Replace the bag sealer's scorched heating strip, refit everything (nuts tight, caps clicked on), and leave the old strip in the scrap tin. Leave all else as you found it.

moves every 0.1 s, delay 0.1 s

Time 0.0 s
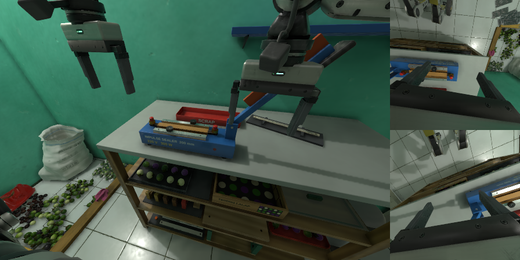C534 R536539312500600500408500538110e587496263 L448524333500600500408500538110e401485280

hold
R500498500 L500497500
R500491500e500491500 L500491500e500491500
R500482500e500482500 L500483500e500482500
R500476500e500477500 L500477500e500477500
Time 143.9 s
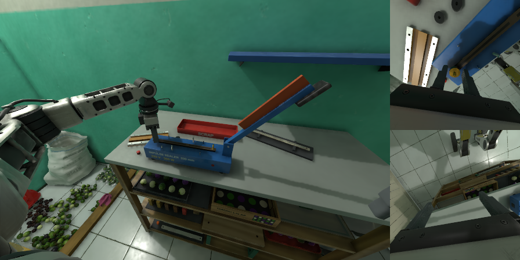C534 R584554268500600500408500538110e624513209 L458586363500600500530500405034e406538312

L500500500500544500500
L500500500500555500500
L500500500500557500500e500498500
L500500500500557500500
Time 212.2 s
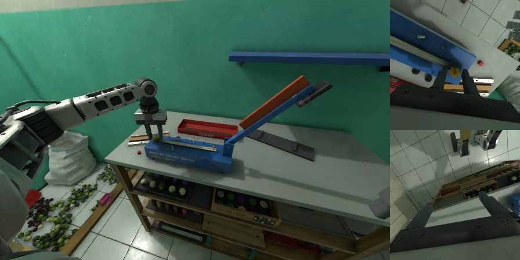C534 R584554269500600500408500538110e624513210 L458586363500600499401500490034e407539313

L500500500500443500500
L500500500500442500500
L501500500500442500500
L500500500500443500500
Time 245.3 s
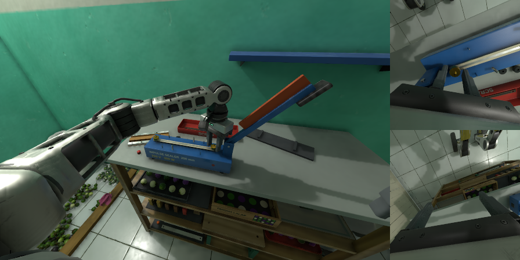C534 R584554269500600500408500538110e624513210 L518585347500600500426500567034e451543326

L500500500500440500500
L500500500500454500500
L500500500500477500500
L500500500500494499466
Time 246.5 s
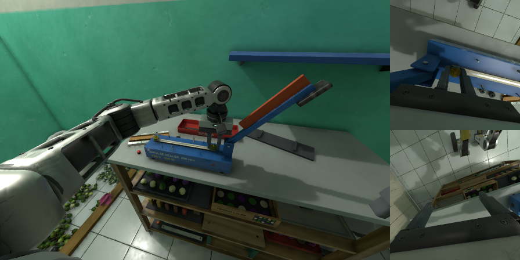C534 R584554269500600500408500538110e624513210 L518585347501600500405501532023e450543326

L500500500500559500500
L500500500500559500500e501494501
L500500500500559500500
L500500500500559500500
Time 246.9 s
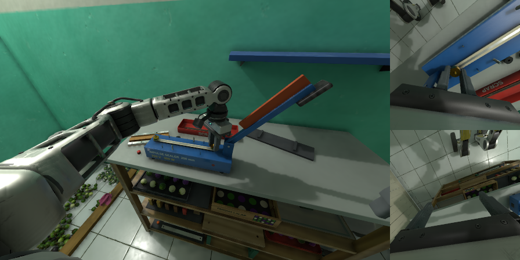C534 R584554269500600500408500538110e624513210 L518585347500600499464501593023e450541326

L500500500500559500500
L500500500500560500500
L500500500500560500500e498495500
L500500500500559500500
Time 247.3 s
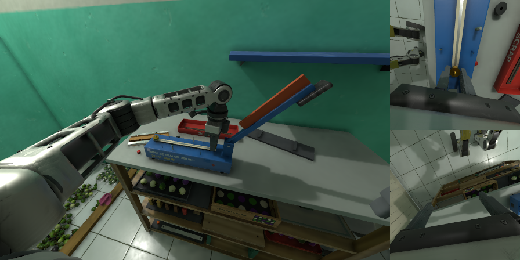C534 R584553269500600500408500538110e624513210 L518585347500600499548501588023e451541326

L500500500500559500500
L500500500500559500500
L500500500500559500500
L500500500500559500500e498496500
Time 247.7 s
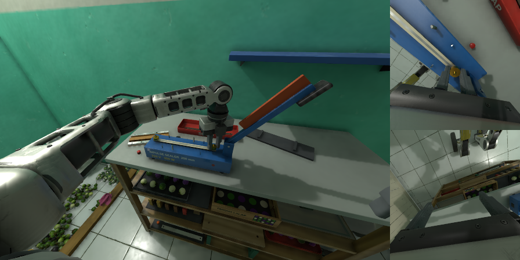C534 R584554269500600500408500538110e624513210 L518585347499600500598501520023e450539326

L500500500500559500500
L500500500500547500500
L500500500500523500500
L500500500500506500500
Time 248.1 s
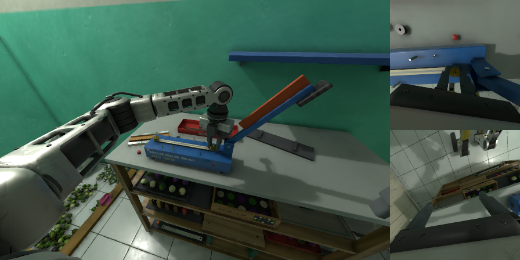C534 R584554269500600500408500538110e624513210 L518586347499600500582501443023e450539326

hold
hold
L500500500500500500511
hold
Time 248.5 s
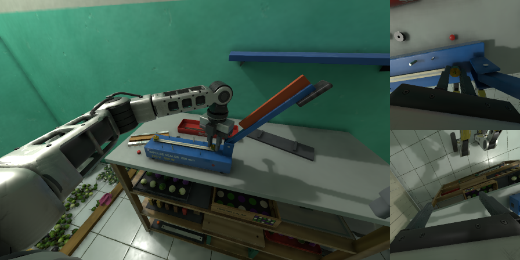C534 R584554269500600500408500538110e624513210 L518586347499600500579501439023e450539326

hold
hold
L500500500500487500500
L500500500500464500500
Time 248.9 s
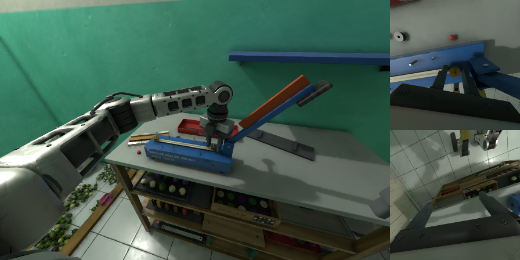C534 R584554269500600500408500538110e624513210 L518586347499600500580501440034e450539326

L500500500500447500500e500500500
L500500500500442500500
L500500500500441500500
L500500500500441500500
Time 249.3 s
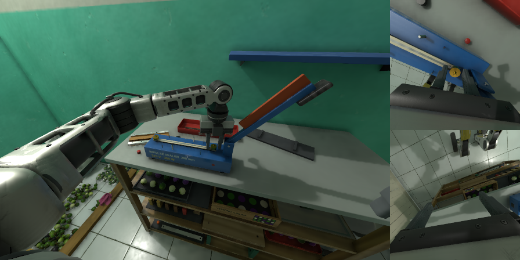C534 R584553269500600500408500538110e624513210 L518585347499600500599501511034e450539326

L500501500500441500500e500500500
L500500500500440500500
L500499500500440500500
L500500499500441500500
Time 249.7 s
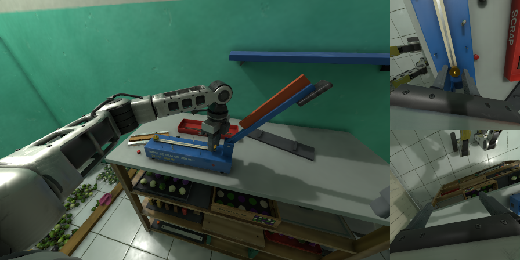C534 R584553269500600500408500538110e624513210 L518585347500600500555500584034e450539326

L500500500500441500500
L500500500500441500500
L500500500500441500500e500501500
L500500500500441500500
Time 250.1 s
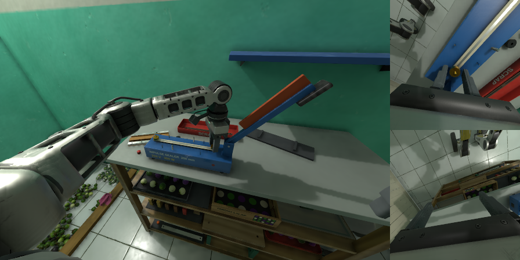C534 R584553269500600500408500538110e624513210 L519585347500600500471500596034e450542326

L500500500500441500500
L500500500500441500500
L500500500500441500500e501501500
L500500500500441500500
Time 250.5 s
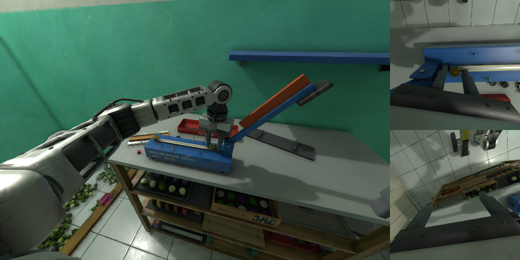C534 R584553269500600500408500538110e624513210 L518585347500600500408500540034e451543326

L500500500500454500500
L500501500500477500500
L500500500500494500466
hold
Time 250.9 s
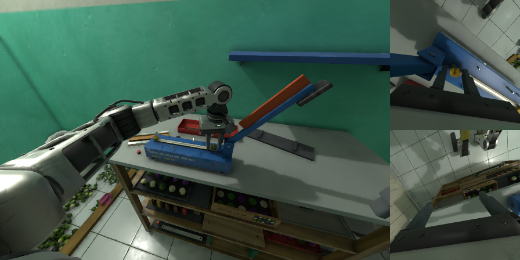C534 R584554269500600500408500538110e624513210 L518586347500600500401500488032e451544326

hold
hold
L500500500500513500500
L500500500500536500500
L500500500500553500500
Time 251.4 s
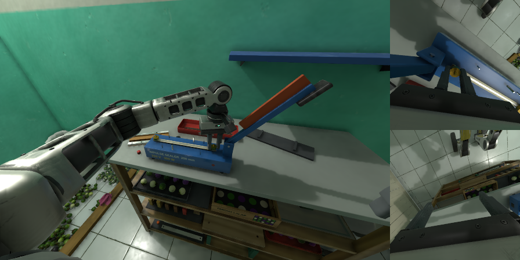C534 R584554269500600500408500538110e624513210 L518586347500600500400500495023e451544326

L500500500500558500500e499493501
L500500500500559500500
L500500500500559500500
L500500500500559500500
